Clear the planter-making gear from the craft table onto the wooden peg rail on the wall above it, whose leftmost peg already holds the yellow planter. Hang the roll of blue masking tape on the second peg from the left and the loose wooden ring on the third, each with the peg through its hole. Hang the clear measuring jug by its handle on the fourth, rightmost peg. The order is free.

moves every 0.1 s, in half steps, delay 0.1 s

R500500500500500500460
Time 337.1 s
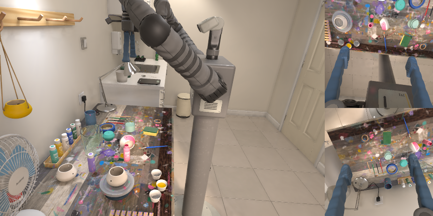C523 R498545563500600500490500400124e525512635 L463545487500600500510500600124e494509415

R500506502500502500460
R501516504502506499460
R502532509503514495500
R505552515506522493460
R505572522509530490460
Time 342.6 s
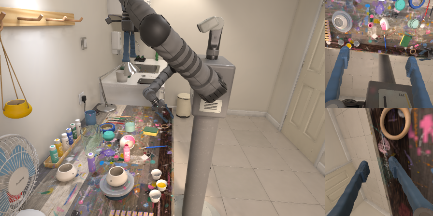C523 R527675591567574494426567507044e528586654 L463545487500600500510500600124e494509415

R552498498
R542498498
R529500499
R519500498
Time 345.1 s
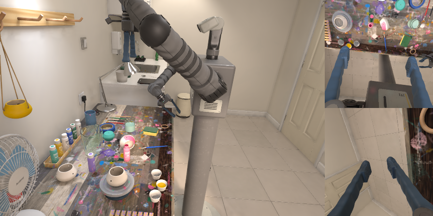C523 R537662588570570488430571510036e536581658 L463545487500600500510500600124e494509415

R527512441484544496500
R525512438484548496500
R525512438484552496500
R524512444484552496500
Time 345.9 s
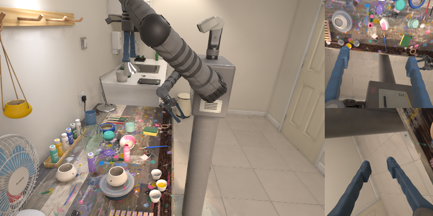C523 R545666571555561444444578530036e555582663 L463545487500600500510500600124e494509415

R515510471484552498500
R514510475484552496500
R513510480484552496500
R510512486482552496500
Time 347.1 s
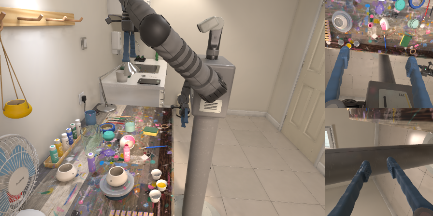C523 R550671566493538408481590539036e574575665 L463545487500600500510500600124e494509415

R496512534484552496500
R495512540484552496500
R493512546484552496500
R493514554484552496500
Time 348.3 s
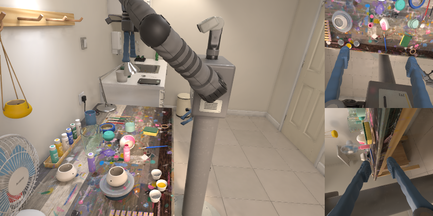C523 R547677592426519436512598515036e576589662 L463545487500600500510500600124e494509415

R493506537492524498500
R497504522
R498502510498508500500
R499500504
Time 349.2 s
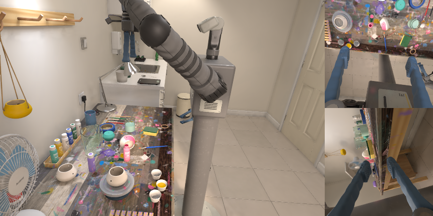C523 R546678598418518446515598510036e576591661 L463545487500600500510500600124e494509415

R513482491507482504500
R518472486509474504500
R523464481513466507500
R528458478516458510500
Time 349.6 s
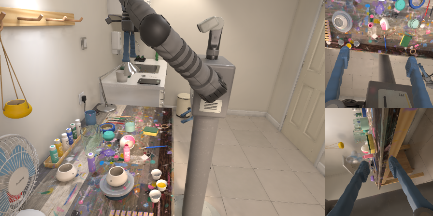C523 R548674597424518437511598516044e577585663 L463545487500600500510500600124e494509415

R528456478518454510500
R528456478518452510500
R526458477518452510500
R524458477518452510500
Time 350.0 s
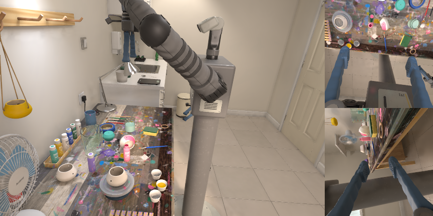C523 R553667593441522422500596527044e578573665 L463545487500600500510500600124e494509415

R522460478518452510500
R519462480518452510500
R517464481518452510500
R515466481518452510500
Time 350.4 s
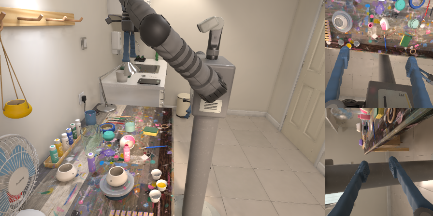C523 R556661589461527412486593535044e581561665 L463545487500600500510500600124e494509415

R512468482518452510500
R509470481518452510500
R506470483518452510500
R504472482519452509500
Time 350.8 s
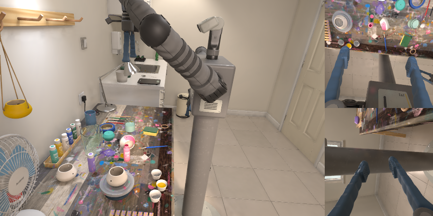C523 R558656586483535408472588538044e582552664 L463545487500600500510500600124e494509415

R502474484519452509500
R497478485519452509500
R495478486518452510500
R493480486518452510500
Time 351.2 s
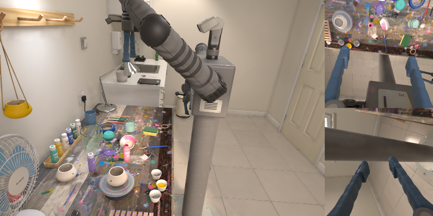C523 R558652584505544410457582538044e581547663 L463545487500600500510500600124e494509415

R491482487518452510500e492494500
R487484487518452510500
R484486488518452510500
R482486488518452510500
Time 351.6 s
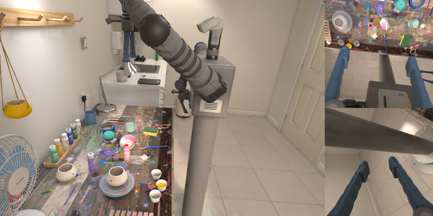C523 R556649582525553419443576532044e579547663 L463545487500600500510500600124e494509415

R480488489518452510500
R476490490518452510500
R474494490518452510500
R469496491518452510500
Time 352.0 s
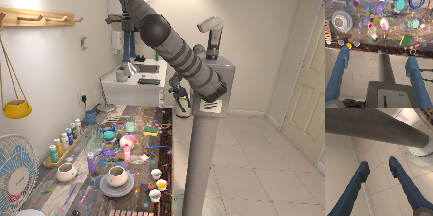C523 R552647580542562434432570523044e575554665 L463545487500600500510500600124e494509415

R467498492520454511500
R463498493520454511500
R461500493520454511500
R456500494520452511500
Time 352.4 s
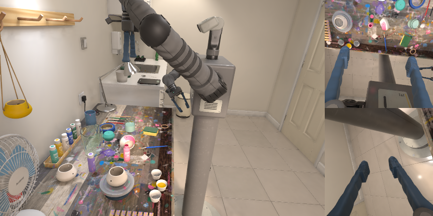C523 R547647579552571453423563511044e569573665 L463545487500600500510500600124e494509415

R454502493520452511500
R452502493520452511500
R448504492520452511500
R446506493520452509500
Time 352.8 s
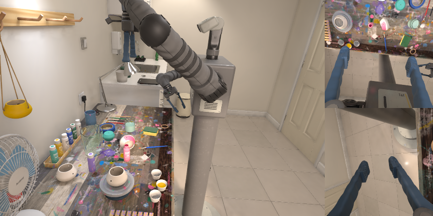C523 R540647578557578475419558497044e554594660 L463545488500600500510500600124e494509415

R444508495520452509500
R442508494519452509500
R439510496518452510500
R437512495518454510500e369476446
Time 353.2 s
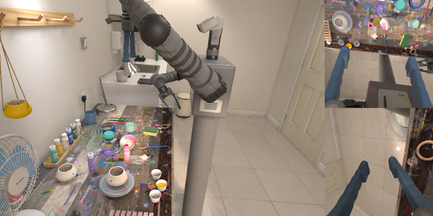C523 R531649577556582498419555481044e534600651 L463545487500600500510500600124e494509416

R439512496518458510500e379460448
R445510497517462508500e394450454
R457508498513470507500e421458462
R469506499507478506500e445466472
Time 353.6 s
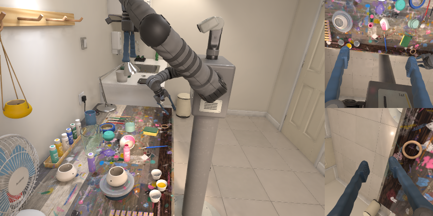C523 R522650576551584518422554468044e516594643 L463545487500600500510500600124e494509416

hold
R492502500501494502500
hold
R498500500
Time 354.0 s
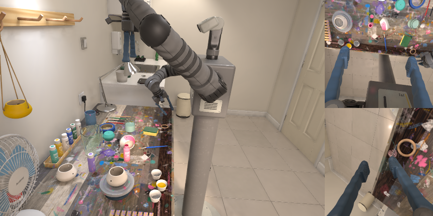C523 R520651576548585522423553465044e512591641 L463545488500600500510500600124e494509415

hold
hold
R500514500
R500532500
R502564500
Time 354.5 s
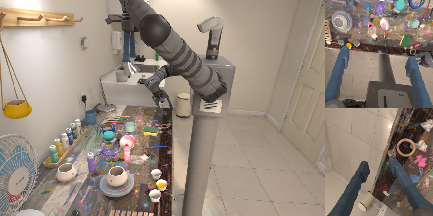C523 R519653576548585522423553465044e512592641 L463545487500600500510500600124e494509415

R500586500
R500598500
R500596500
R500580500
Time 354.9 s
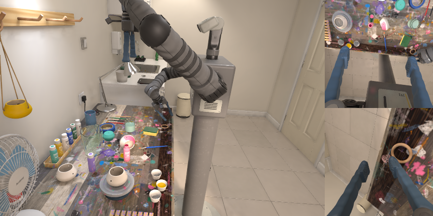C523 R519666576549584522423554465044e514598640 L463545487500600500510500600124e494509415

R500562500e512534493
R500542500
R502530500
R510516500
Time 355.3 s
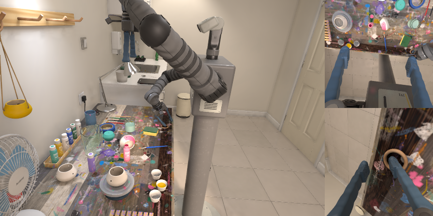C523 R519675576549585522423553465044e515603639 L463545487500600500510500600124e494509415

R522508501
R543502502
R559500504
R567500504
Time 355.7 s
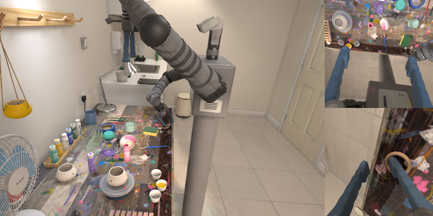C523 R525676576548585522423553465044e518604640 L463545487500600500510500600124e494509415

R565500503
R553500500
R543500500
R531500499
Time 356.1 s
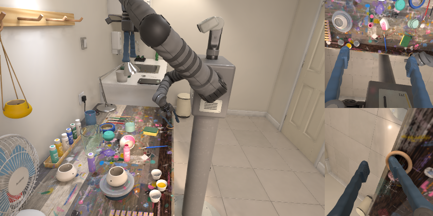C523 R534676576548585522423553465044e522605642 L463545487500600500510500600124e494509415

R520500501
hold
hold
R500496500
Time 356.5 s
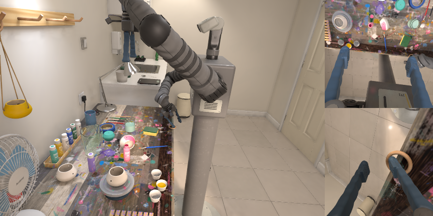C523 R536676576548585522423553465044e523605642 L463545487500600500510500600124e494509415

R498490500
R496478499
R496466499
R496454501e495484505
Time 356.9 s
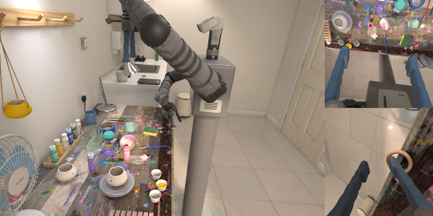C523 R536673576548585522423553465044e522604643 L463545487500600500510500600124e494509415

R496444501e493482504
R498448501
R498456500
R500472500
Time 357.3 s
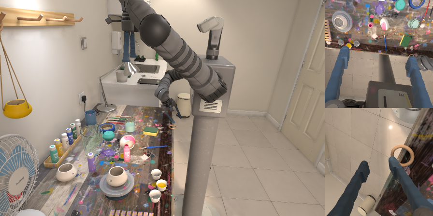C523 R535665576548585522422553465044e521601644 L463545487500600500510500600124e494509415

hold
hold
hold
hold
R501500504499504498492
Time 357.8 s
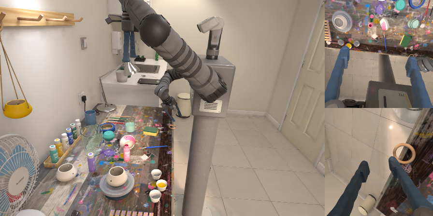C523 R536663576548585522423553465044e521601644 L463545487500600500510500600124e494509415

R502500509497510497500
R506498518493518496500
R508496525491526496500
R513496532487534493500
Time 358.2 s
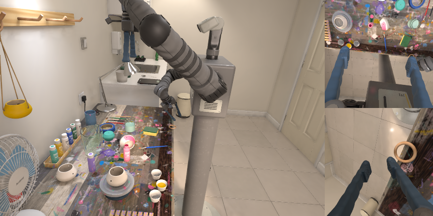C523 R536663578551584516421553470036e527599648 L463545487500600500510500600124e494509415

R513496538483540492500
R515496541482544490500
R515496541482548490500
R513496538482548490500
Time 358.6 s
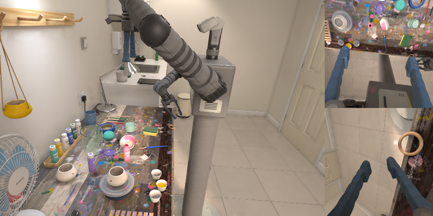C523 R538662584557582496419556483036e544593658 L463545487500600500510500600124e494509415

R512496536481548491500
R511496533481548491500
R511496531481548491500
R510498529482548490500
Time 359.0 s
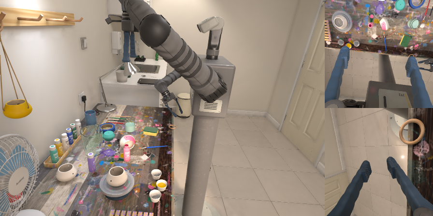C523 R540662590557577472419559499036e559583663 L463545487500600500510500600124e494509415

R510500527482548490500
R508500525482548490500
R507502522482548490500
R508502518481548491500
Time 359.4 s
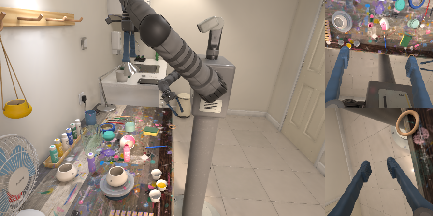C523 R542662594551570451424564513036e569573665 L463545487500600500510500600124e494509415

R508502516481548491500
R507504514481548491500
R505504514482548490500
R505506512482548490500
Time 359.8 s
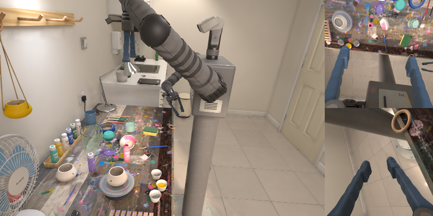C523 R543662596539562432433570525036e574566665 L463545487500600500510500600124e494509415

R506506510482548490500
R507506506482548490500
R505508503481548491500
R504508501481548491500
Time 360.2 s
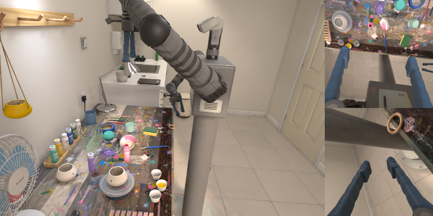C523 R544663597523552418445577533036e577562665 L463545487500600500510500600124e494509415

R502510499481548491500
R503510497482548490500
R503512495482548490500
R502512492482548490500
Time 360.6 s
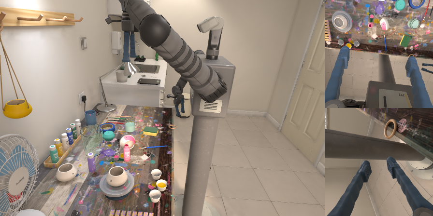C523 R545665597503543410459583538036e578562665 L463545487500600500510500600124e494509415

R502512490482548490500
R501514488482548490500
R501514486482548490500
R502516484482548490500
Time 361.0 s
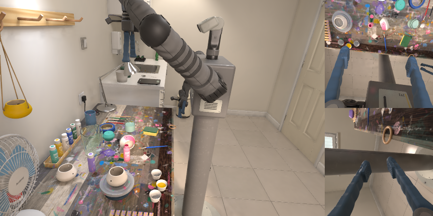C523 R545667595481534408474589538036e578564665 L463545487500600500510500600124e494509415

R501516480482548490500
R501518478482548490500
R500518475482548490500
R500520475482548490500
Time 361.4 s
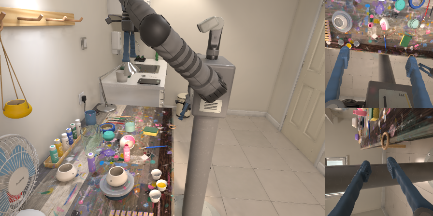C523 R545669591459526412488594533036e577570665 L463545487500600500510500600124e494509415

R500520473482548490500
R501522471482548490500
R501524469482548490500
R500526467484548490500
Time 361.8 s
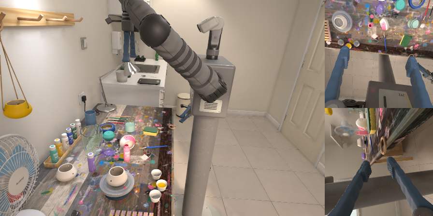C523 R545673587439520423501597525036e576580664 L463545487500600500510500600124e494509415

R502526466484548490500
R502524466484544490500
R501520469485540492500e501574478
R502516476489530493500
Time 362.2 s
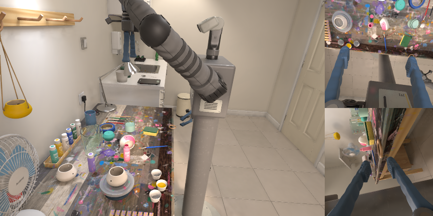C523 R545676582423518439511598514036e577593661 L463545487500600500510500600124e494509415

R500512484493522494500
hold
hold
R500502498498502500500
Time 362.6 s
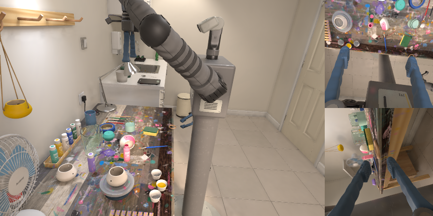C523 R545678580418518446515598510036e577598659 L463545487500600500510500600124e494509415

R500500498
hold
hold
R491502494
R480504487
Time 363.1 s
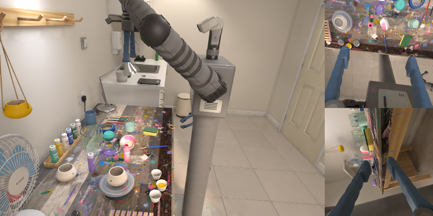C523 R545678579418517446515598509036e577599659 L463545487500600500510500600124e494509415

R464506477
R452508470
R448510467
R452510468
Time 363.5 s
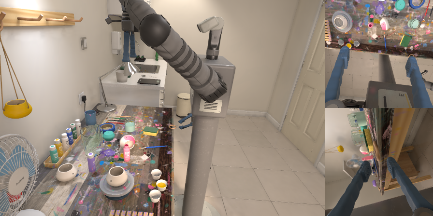C523 R540679576418517446515598509036e576601658 L463545487500600500510500600124e494509415

R463508475
R470506480
R475504484
R482504488
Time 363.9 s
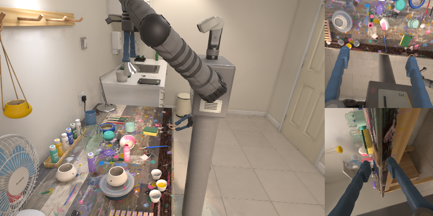C523 R534680572418517446515598509036e574603657 L463545487500600500510500600124e494509415

R489502493
hold
hold
hold
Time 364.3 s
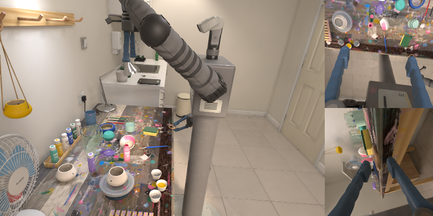C523 R532681571418517446515598509036e573604657 L463545487500600500510500600124e494509415

R500500500500500500464
hold
hold
hold
hold
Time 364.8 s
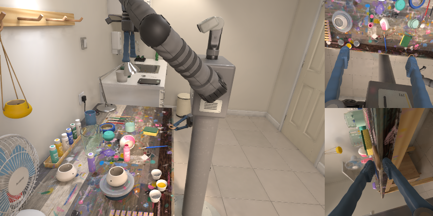C523 R532680571418517446515599509007e573604657 L463545487500600500510500600124e494509415

hold
hold
R500494500
R500482500
R500464500
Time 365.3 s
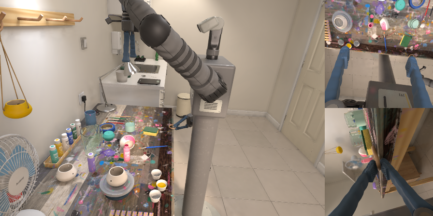C523 R532680571418517446515599509006e574603657 L463545487500600500510500600124e494509415

R496448499
R485430501
R473418502
R460408503
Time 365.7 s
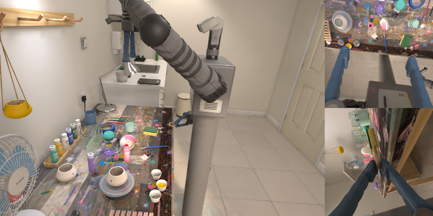C523 R531672571418518446515598510006e575595660 L463545487500600500510500600124e494509415

R452406501
R454416501
R465436502
R479460501
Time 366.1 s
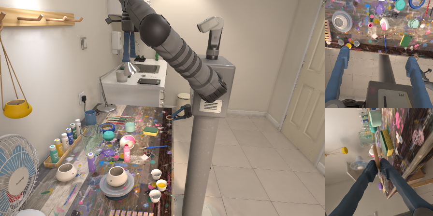C523 R524658571418518446515598510006e575584663 L463545487500600500510500600124e494509415

hold
hold
hold
R498500500
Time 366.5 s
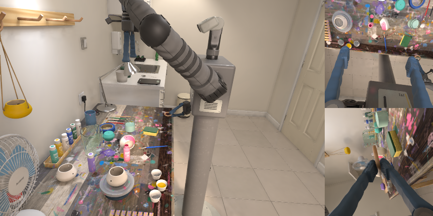C523 R522654571418517446515598509006e576582664 L463545487500600500510500600124e494509415

hold
R494496499
R484490496501500502500
R465478494501498506500
R443464488500498508500
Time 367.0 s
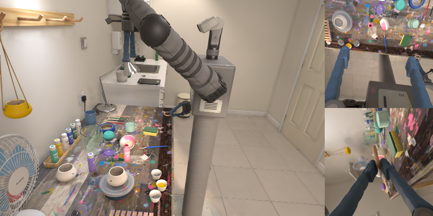C523 R520653571418517446514599510006e575582664 L463545487500600500510500600124e494509415

R420448483499496512500
R400434478497496514500
R387426473498494518500
R379418471498494518500
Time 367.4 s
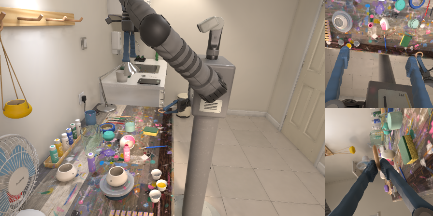C523 R506644568418510444506599509006e573581664 L463545487500600500510500600124e494509415

R379416471498494518500
R379412471498496518500
R381412472497496520500e453516497
R382408470497496520500
